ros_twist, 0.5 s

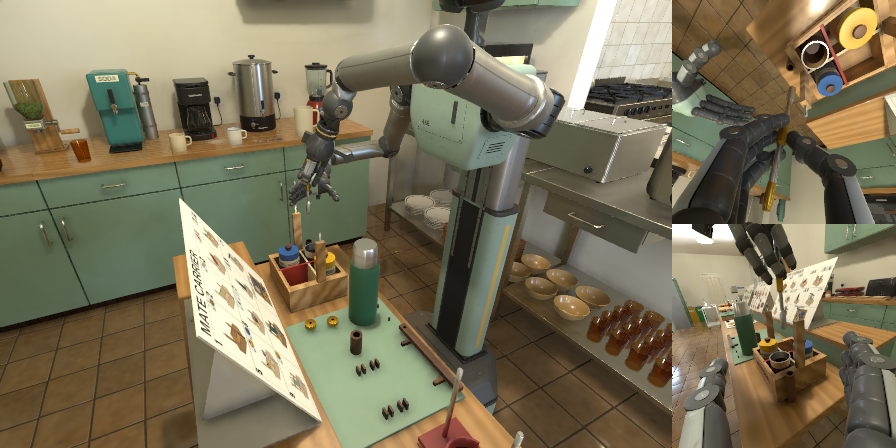R 448 -199 188, 50 87 -3, 87 -50 -1, 126, tips 0 -75 145, 23 74 147, 0 74 147, -23 74 147. L 506 -99 299, 25 -33 -91, 66 74 -8, 7, tips 0 11 145, 23 -3 145, 0 -13 148, -23 -3 145. Base. Camera 851 810 682, -38 -79 -48, -90 43 0

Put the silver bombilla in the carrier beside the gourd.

right_twist: {linear: {x: 0.000, y: 0.001, z: 0.000}, angular: {x: 0.00, y: 0.00, z: 0.00}}
right_gripper: {position: 0.126}
right_thumb: {thumb_x: 0.000, thumb_y: 0.000, thumb_z: 0.000}
right_index: {index_x: 0.000, index_y: 0.000, index_z: 0.000}
right_middle: {middle_x: 0.000, middle_y: 0.000, middle_z: 0.000}
right_ring: {ring_x: 0.000, ring_y: 0.000, ring_z: 0.000}
left_twist: {linear: {x: -0.001, y: -0.014, z: -0.160}, angular: {x: 0.00, y: -0.01, z: -0.02}}
left_gripper: {position: 0.000}
left_thumb: {thumb_x: 0.000, thumb_y: 0.000, thumb_z: 0.000}
left_index: {index_x: 0.000, index_y: 0.000, index_z: 0.000}
left_middle: {middle_x: 0.000, middle_y: 0.000, middle_z: 0.000}
left_ring: {ring_x: 0.000, ring_y: 0.000, ring_z: 0.000}
cmd_vel: {linear: {x: 0.000, y: 0.000}, angular: {z: 0.000}}
